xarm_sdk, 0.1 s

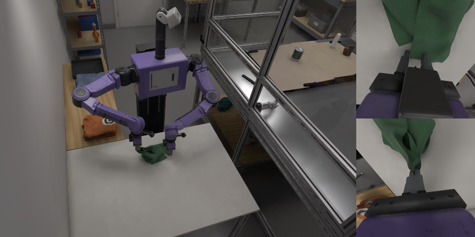R 402 -271 95, 0 0 -100, 96 -26 0, 2. L 437 -73 13, -3 1 -100, -98 21 3, 34. Base. Camera 1357 -528 1329, -63 34 -70, 41 91 7
right.set_servo_cartesian([401.9, -271.3, 95.1, -180.0, 0.0, 74.7])
right.set_gripper_position(20)
left.set_servo_cartesian([436.6, -72.6, 12.9, 178.1, -0.1, -102.3])
left.set_gripper_position(304)
base.move(0.0, 0.0, 0.0)

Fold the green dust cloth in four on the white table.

right.set_servo_cartesian([402.2, -271.4, 95.1, -179.9, 0.0, 74.6])
right.set_gripper_position(0)
left.set_servo_cartesian([433.6, -71.3, 10.9, 177.4, 0.0, -102.3])
left.set_gripper_position(266)
